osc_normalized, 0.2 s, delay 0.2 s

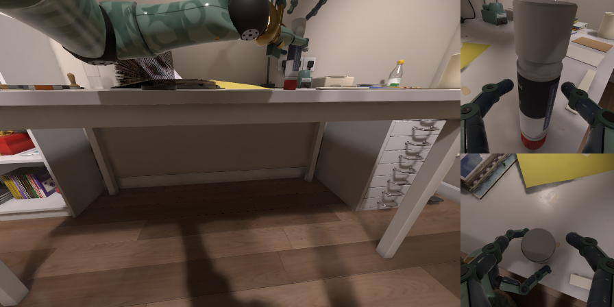R 554 209 908, 27 67 -69, 92 -39 -2, 46, tips 0 -29 96, 0 28 97. L 551 212 836, 98 -12 -15, -12 -99 0, 38, tips 0 25 97, 0 -24 97. Head 39 23. Camera 119 59 755, 72 58 -39, 63 -78 0

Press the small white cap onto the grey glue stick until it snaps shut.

[0.005, -0.001, 0.003, 0.000, 0.000, 0.000, -0.13, 0.000, 0.000, 0.000, 0.000, 0.000, 0.000, 0.002, -0.001, -0.001, 0.000, 0.000, 0.000, 0.07, 0.000, 0.000, 0.000, 0.000, 0.000, 0.000, 0.000, 0.000]
